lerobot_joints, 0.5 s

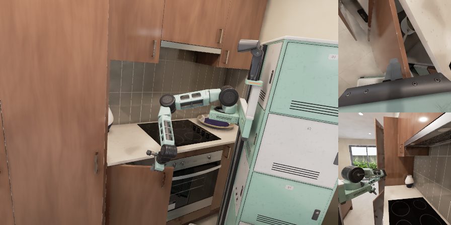R joints -8 102 54 99 55 -91 97, 590 146 895, 46 -36 -81, 28 -81 52, 0. Torso joints 952. Camera 294 1251 1618, 20 -94 -29, -96 -24 12
{"j1.pos": -8.0, "j2.pos": 102.3, "j3.pos": 53.9, "j4.pos": 98.7, "j5.pos": 54.9, "j6.pos": -90.7, "j7.pos": 97.0, "grip.pos": 0, "t1.pos": 952.0}

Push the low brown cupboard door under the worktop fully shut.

{"j1.pos": -15.0, "j2.pos": 109.9, "j3.pos": 48.5, "j4.pos": 84.3, "j5.pos": 53.6, "j6.pos": -92.9, "j7.pos": 99.2, "grip.pos": 0, "t1.pos": 952.1}
